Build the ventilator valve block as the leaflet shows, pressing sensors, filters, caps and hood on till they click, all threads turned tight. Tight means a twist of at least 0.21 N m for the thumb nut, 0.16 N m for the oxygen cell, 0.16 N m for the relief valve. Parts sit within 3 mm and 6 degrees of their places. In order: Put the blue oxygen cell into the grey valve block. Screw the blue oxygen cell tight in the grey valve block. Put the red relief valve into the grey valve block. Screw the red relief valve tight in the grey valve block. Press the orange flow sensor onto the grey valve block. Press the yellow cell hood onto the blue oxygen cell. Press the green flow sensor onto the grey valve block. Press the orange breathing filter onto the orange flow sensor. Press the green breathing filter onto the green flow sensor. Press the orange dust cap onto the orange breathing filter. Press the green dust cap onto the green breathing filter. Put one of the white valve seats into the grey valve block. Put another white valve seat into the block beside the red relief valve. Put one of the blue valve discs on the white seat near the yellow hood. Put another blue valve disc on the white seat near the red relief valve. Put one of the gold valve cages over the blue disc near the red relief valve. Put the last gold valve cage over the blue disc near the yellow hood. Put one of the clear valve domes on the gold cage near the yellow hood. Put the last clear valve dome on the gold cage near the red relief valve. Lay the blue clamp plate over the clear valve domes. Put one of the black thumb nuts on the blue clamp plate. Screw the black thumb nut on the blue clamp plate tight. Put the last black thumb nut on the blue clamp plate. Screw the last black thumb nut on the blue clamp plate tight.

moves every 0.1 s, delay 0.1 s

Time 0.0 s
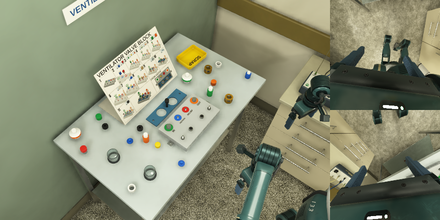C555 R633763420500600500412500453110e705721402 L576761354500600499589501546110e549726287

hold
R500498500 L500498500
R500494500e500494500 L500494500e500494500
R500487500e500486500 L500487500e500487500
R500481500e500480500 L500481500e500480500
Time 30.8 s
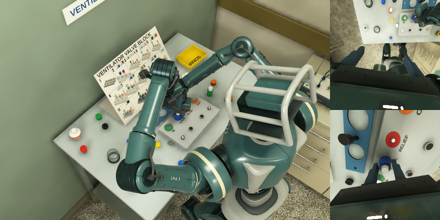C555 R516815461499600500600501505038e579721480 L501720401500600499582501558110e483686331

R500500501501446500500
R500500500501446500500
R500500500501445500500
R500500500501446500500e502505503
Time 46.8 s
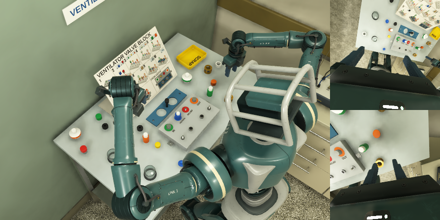C555 R581791509500600500575500566041e653723489 L470716394503596527547475584110e479700315

L443513477510478492500e491533480
L442521476510478491500e490536483
L443529477509478490500e489539486
L445538479507479489500e488541491
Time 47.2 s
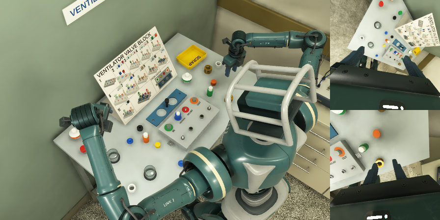C555 R581791509500600500575500566041e653723489 L443725384506590544511456589110e475715307

L447546483505480488500e486542497
L452554488503482488500e485542502
L457560495501484487500e485541507
L464564503499486487500e483539513
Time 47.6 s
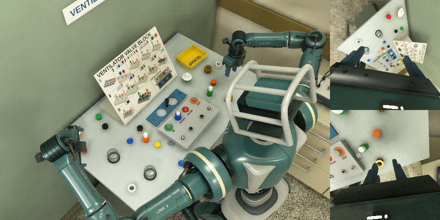C555 R581791509500600500575500566041e653723489 L425744380510586550484452586110e469732308

L470567511496488488500e483538519
Re499499500 L477566518494491490500e484534524
L483564523493493491500e484529528
L488557528491495493500e485525533
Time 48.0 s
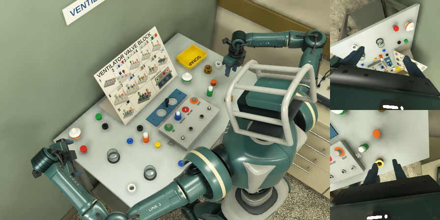C555 R581791509500600500575500566041e653723489 L415771386517587546464462585110e462747318

L493554531489496495500e486520535
L495547532489498498500e487514536
L496540531489500500500e489508536
L497533530488500502500e491505536
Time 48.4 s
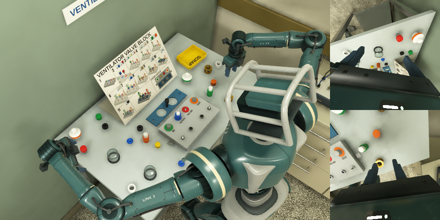C555 R581791509500600500575500566041e653723489 L412793401520593530460480589110e456753333

L497526529488501504500e493501535
L497521527488501505500e495500534
L496514524489501506500e496497532
L495510520490502507500e497495529
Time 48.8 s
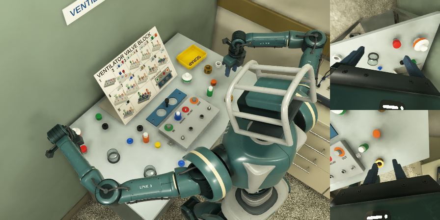C555 R581791509500600500575500566041e653723489 L411801411515598516462491592110e454753348

L494505517491502508500e498493525
L494502515492501507500e500494522
L495500513494501507500e499493518
L495498510495501506500
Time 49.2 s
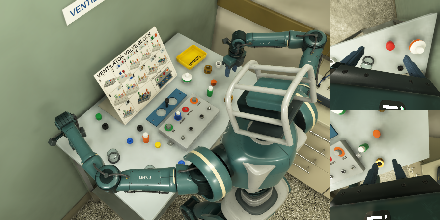C555 R581791510500600500575500566041e653723489 L408802418504600503464498593110e454751357

L496498506496501505500
L497498504497500503500
L498499502
hold
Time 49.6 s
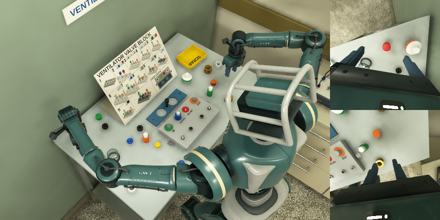C555 R581791509500600500575500566041e653723489 L407801419500600500464500593110e454750361

hold
L501504501500500500460
L501508501500500500460
L502514500500500500460
L502518499500501500460
